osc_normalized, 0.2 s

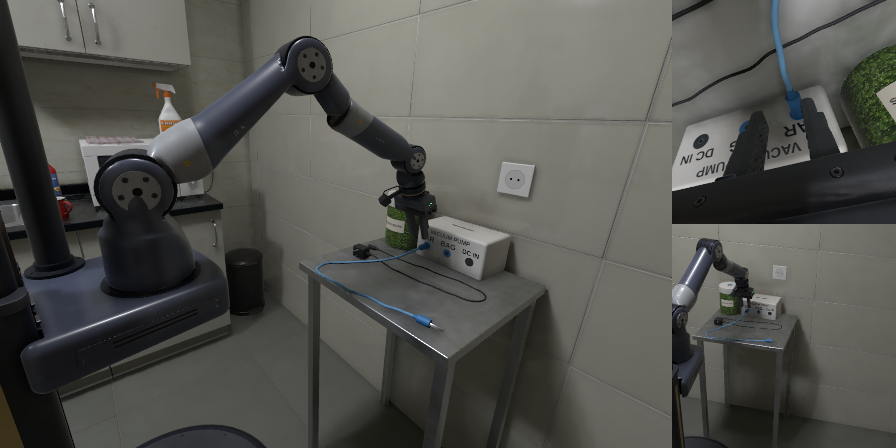R 685 -212 101, 32 -7 -94, 23 97 0, 32. Base. Camera -113 -610 402, 71 63 -31, 67 -74 3

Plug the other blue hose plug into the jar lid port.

[-0.260, -0.119, 0.065, 0.015, 0.053, -0.318, 0.41, 0.000, 0.000, 0.000]
